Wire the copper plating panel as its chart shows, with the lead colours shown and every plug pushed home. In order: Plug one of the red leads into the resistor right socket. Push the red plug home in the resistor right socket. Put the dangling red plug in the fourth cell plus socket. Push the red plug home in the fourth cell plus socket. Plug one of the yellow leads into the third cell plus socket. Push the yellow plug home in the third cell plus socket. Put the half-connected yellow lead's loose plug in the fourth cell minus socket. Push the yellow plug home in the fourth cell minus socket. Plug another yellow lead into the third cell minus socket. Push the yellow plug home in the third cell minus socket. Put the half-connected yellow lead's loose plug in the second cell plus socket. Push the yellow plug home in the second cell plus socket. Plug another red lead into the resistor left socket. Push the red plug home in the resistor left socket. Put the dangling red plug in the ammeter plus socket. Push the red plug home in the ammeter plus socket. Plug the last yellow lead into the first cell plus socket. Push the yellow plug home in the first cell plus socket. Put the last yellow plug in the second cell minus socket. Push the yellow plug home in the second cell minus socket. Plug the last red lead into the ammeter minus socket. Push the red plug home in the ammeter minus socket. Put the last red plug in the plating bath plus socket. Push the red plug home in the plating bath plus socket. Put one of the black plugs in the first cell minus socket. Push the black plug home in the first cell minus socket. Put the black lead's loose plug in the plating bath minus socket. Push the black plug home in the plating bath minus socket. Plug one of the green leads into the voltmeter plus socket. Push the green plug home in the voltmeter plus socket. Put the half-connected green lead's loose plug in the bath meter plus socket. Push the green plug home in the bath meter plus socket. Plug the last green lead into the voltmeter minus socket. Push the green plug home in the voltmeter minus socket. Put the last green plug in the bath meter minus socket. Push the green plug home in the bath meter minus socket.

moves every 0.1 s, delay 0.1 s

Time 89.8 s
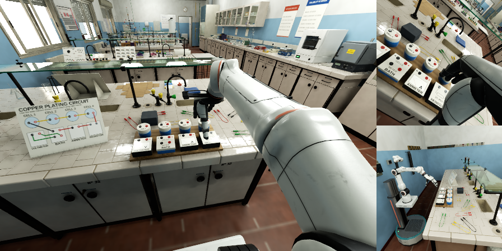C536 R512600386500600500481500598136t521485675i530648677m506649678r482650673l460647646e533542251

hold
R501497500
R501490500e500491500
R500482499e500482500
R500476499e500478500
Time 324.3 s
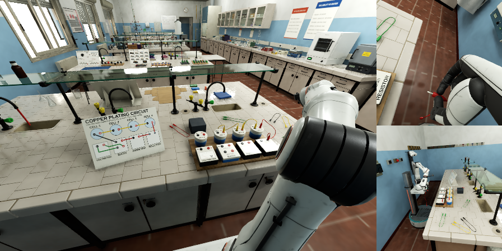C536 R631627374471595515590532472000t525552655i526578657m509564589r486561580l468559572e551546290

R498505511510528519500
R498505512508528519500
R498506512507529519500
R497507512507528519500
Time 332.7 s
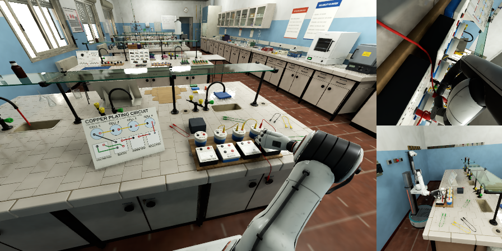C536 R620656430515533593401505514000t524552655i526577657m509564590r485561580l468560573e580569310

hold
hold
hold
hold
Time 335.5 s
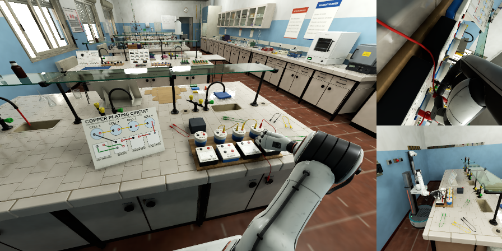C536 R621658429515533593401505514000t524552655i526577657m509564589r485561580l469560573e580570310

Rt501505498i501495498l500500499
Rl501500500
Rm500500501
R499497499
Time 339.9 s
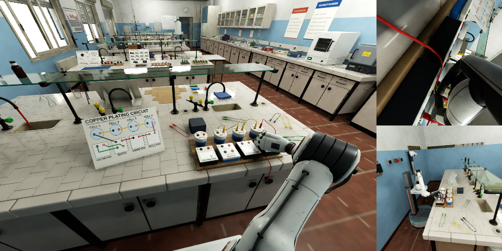C536 R620661430515533593401504514000t524552654i526581656m509563599r486558588l470556579e581571312

R499481500t500497501m500498506r500498504l500499502
R499477499t500499500i499500500m500500502r500500502l500500502
R498478499i500499500l500500503
R498486500
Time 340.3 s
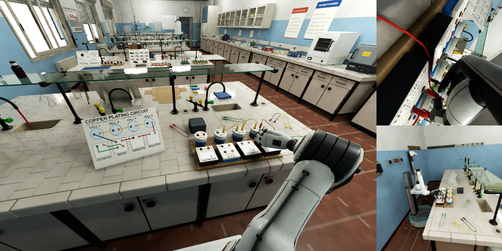C536 R620652430515533593401505514002t524549655i525585657m509562605r486557593l469556583e579568310

R499495500
Rl501500501
hold
hold
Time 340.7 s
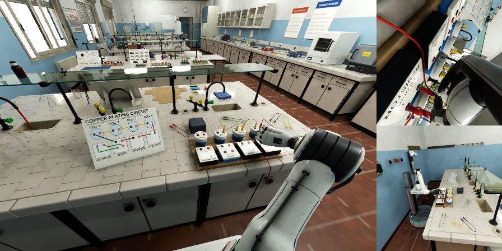C536 R620652431515533593401505514002t524549655i525585657m509562605r486557594l470556584e578568309

Rt500501500i500498500
Rt500505500i501495500
Ri501494500
Rt500504500i501494500
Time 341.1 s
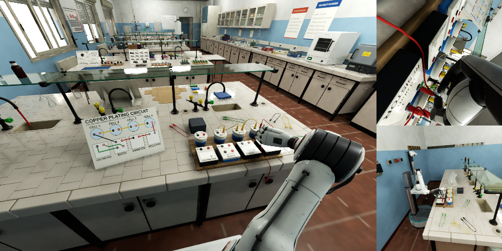C536 R620652431515533593401505514000t524554655i526580657m509562605r486557594l470556584e578568309

Rt500503500i500494500
Rt500503500i500495499
Rt500503500
Rt500504500
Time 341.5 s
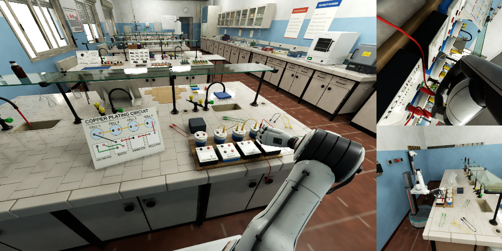C536 R620652431515533593401505514000t524557655i526576657m509562605r486557594l470556584e579568309

Rt500501499i500497499m500500499
R498500499t500504497i501493497m500500496r499500497l500500497
R498502499t501508496i502490495m500500495r500500496
R499504499t501509496m500500495r500500496l501501496
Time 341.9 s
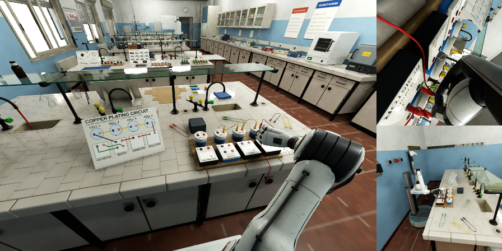C536 R620652431515533593401505514000t525557655i527574657m509562601r486557591l470556582e579568310

R499506499i502491495m500500495r500500496l501501496
R499507499m500500496r500500496
R499508499500500500500m500500496r500501496l500501497
R499510499m500500496r500501496l500501497
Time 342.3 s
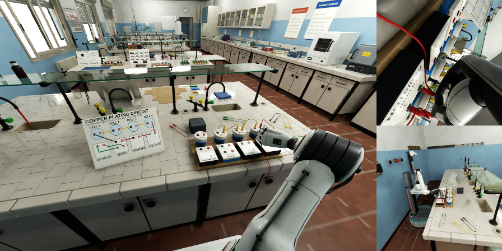C536 R620653431515532594401505514000t525557655i527574657m509562596r486557586l470557578e579568310

R499511499m500500496r499501496l500501497
R499512499m500500496r499501496l500501497
R499511499m500501497l500501497
R499512499r500502498
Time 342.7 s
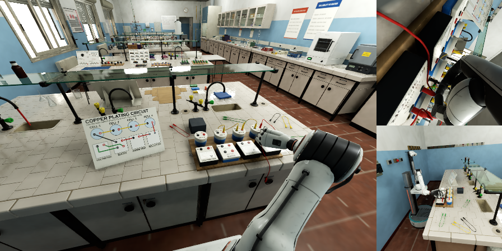C536 R620654431515532594401505514000t525557655i527574657m509562590r486559581l469559574e580569311

R499514499m500502498r500502498
R499516499
R499518499498500500500r499502499
R500500501500500500500
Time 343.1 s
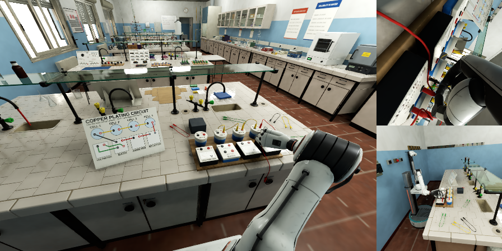C536 R621654431515532594401505514000t525557655i527574657m509564589r486561580l469559572e580569311

hold
hold
hold
R499503499
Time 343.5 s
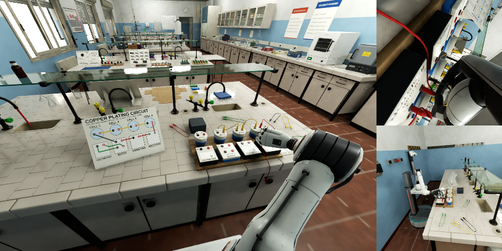C536 R620653431515532594401505514000t525557655i527574657m509564589r485561580l469559572e579569310

R499503499
R499502499
R499501499
hold
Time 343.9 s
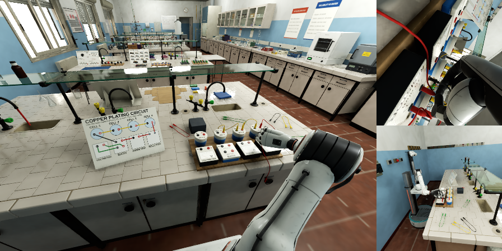C536 R620653431515531594401504514000t525557655i527574657m509564589r485561580l469559572e579569310

hold
hold
hold
hold
